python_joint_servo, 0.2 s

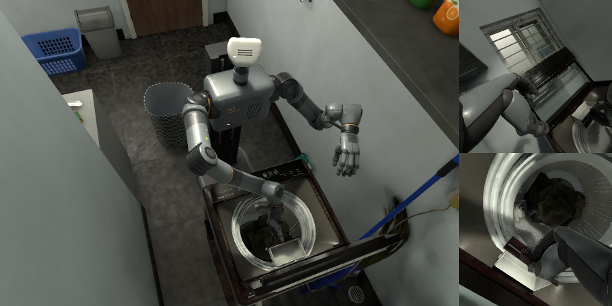R joints 102 38 -120 103 44 -50 -64, 669 -34 948, 98 0 -20, -20 0 -98, 3, tips 16 33 123, 24 52 124, 6 52 124, -13 52 122. L joints 22 40 15 137 59 -76 15, 538 218 1220, 50 -36 -79, -72 34 -61, 63, tips 17 -7 124, 27 -86 124, 6 -86 125, -16 -87 121. Torso joints 656. Base. Camera 816 -385 2153, -44 21 -87, 36 93 5
right.servo_j([1.781, 0.655, -2.099, 1.798, 0.770, -0.873, -1.125])
right.gripper.move(0.003)
right.move_thumb(0.016, 0.033, 0.123)
right.move_index(0.024, 0.052, 0.124)
right.move_middle(0.006, 0.052, 0.124)
right.move_ring(-0.013, 0.052, 0.122)
left.servo_j([0.376, 0.693, 0.260, 2.397, 1.024, -1.327, 0.259])
left.gripper.move(0.063)
left.move_thumb(0.017, -0.007, 0.124)
left.move_index(0.027, -0.086, 0.124)
left.move_middle(0.006, -0.086, 0.125)
left.move_ring(-0.016, -0.087, 0.121)
torso.move(0.656)
base.move(0.000, 0.000, 0.000)

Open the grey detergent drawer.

right.servo_j([1.781, 0.658, -2.098, 1.802, 0.771, -0.872, -1.125])
right.gripper.move(0.005)
right.move_index(0.024, 0.054, 0.124)
right.move_middle(0.006, 0.055, 0.124)
right.move_ring(-0.013, 0.055, 0.122)
left.servo_j([0.376, 0.693, 0.260, 2.396, 1.024, -1.327, 0.258])
left.move_middle(0.006, -0.087, 0.125)
